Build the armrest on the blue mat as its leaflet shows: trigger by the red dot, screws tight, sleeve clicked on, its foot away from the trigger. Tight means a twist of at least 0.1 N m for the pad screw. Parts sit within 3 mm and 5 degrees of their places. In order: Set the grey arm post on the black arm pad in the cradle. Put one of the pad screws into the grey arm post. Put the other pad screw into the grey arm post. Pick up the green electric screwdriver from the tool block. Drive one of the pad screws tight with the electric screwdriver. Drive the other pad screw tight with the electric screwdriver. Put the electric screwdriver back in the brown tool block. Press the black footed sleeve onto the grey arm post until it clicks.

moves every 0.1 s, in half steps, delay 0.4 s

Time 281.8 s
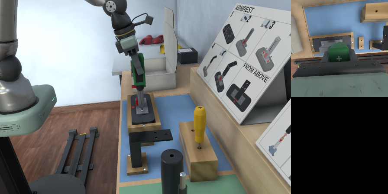C526 R487574438526596502507500400042e392478450

hold
R500512500
hold
R500512500
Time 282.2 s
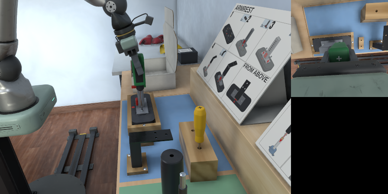C526 R487574438526596502507500400042e392478450

hold
R500512500
hold
R500512500
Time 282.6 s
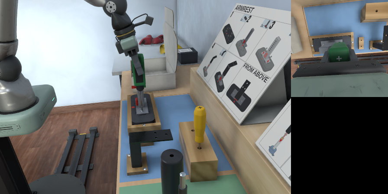C526 R487574438526596502507500400042e392478450

hold
R500512500
hold
R500512500
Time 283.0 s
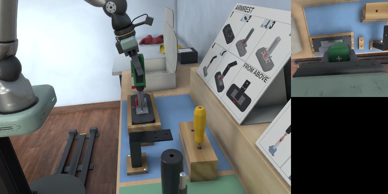C526 R487575438526596502507500400042e392478450

hold
hold
hold
hold
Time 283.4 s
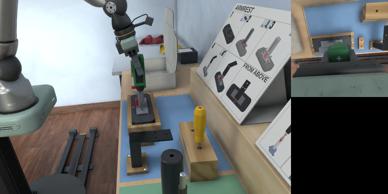C526 R488575438526596502507500400042e392478450

hold
hold
hold
hold
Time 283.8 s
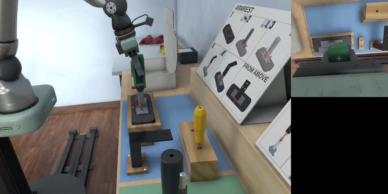C526 R488575438526596502508500400042e392478450

hold
R500506500500498500500
R500500500500492500500
R500496500500488500500
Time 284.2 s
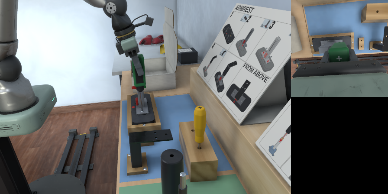C526 R488575438526596503509500400042e392478450

R500494502500488500500
R500488500
R500484500
R500488500
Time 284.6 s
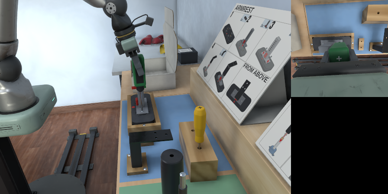C526 R488575438526596504515500401042e392478449

hold
hold
R484496497
R469494493
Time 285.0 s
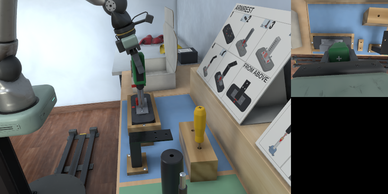C526 R488573438526596505517500402042e391478449

R454492496500502500500
R446492504500504500500
R450492530500506500500
R464496560500506500500
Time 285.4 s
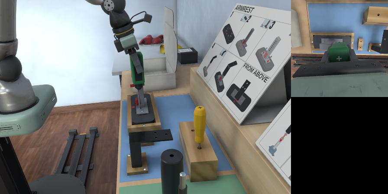C526 R484572438526596505517500401042e388477449

R478500581500506502500
R489498586500506502500
R505496579500506500500
R519496564500506500500
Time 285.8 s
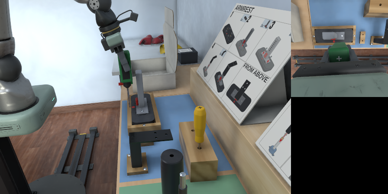C526 R474571444527596504513500401042e378474452

R540498540
R555498518500504500500
R550500505
R534502502
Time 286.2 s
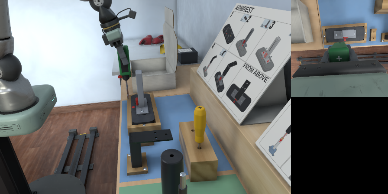C526 R475571461526596502508500400042e379474456

R518500502
hold
hold
hold
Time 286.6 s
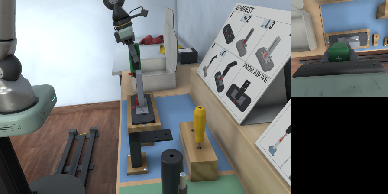C526 R485571464526597502506500400042e388476456

R500504498
R500508498502502500500
R500510500
R498510500
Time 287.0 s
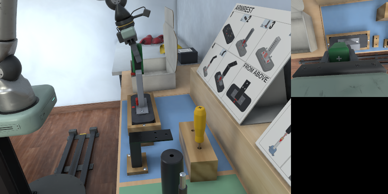C526 R486571464526596502507500400042e389476456

R498510500
R500512500500500500500
hold
R500514500
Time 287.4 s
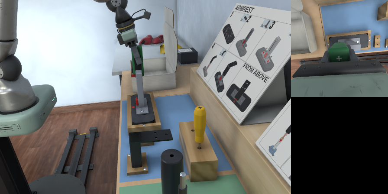C526 R486573464526596502506500400042e390477456

hold
hold
hold
hold
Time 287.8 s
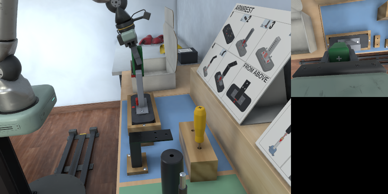C526 R486574464526596502506500400042e390477456

hold
R500514500
hold
hold
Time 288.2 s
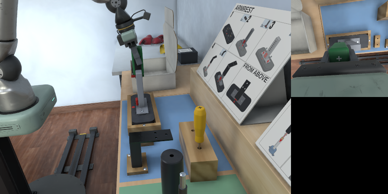C526 R486574464527596502506500400042e390477456

hold
hold
R500514502
hold
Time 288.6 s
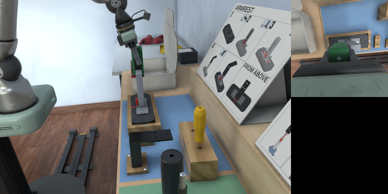C526 R486574464527596502506501400042e390477456

hold
hold
hold
R500514500
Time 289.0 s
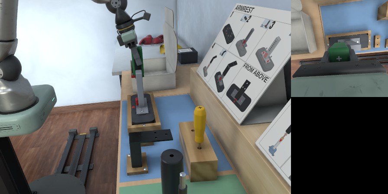C526 R486574464527596502506500400042e390477456

hold
hold
hold
hold
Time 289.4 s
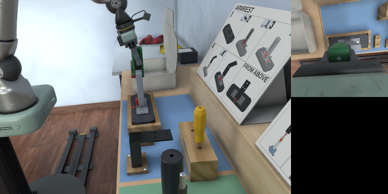C526 R486574464526596502506500400042e390477456

hold
hold
hold
R500512500
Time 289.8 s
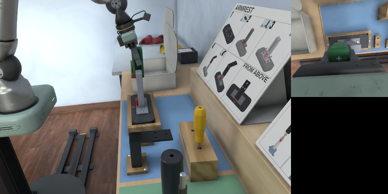C526 R486575464526596502506500400042e390477456

hold
R500514500
hold
hold
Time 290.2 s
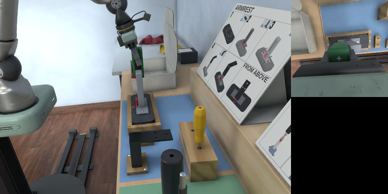C526 R486575464526596502506500400042e390477456

hold
hold
hold
hold
